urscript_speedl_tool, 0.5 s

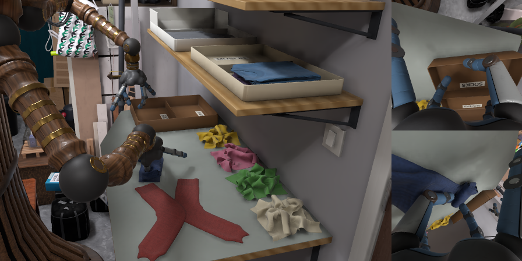R -174 710 1318, -5 67 74, -4 -74 67, 24, tips 0 -22 179, 144 0 160, 0 22 179, -146 0 157. L -288 629 1713, 0 100 0, -82 0 57, 50, tips 0 35 179, 146 0 158, 0 -35 179, -146 0 157. Camera 1552, 1 41 91, 100 -3 0

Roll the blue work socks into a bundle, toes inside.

speedl(in_tool([0.001, 0.007, -0.036, 0.12, 0.02, -0.01]), a=5) # right
rq_move(201) # right
set_thumb([0.000, -0.016, -0.001]) # right
set_index([0.000, 0.000, 0.000]) # right
set_middle([0.000, 0.018, 0.000]) # right
set_ring([0.000, 0.000, 0.000]) # right
speedl(in_tool([0.001, 0.000, 0.000, 0.00, 0.00, 0.00]), a=5) # left
rq_move(190) # left
set_thumb([0.000, 0.000, 0.000]) # left
set_index([0.000, 0.000, 0.000]) # left
set_middle([0.000, 0.000, 0.000]) # left
set_ring([0.000, 0.000, 0.000]) # left
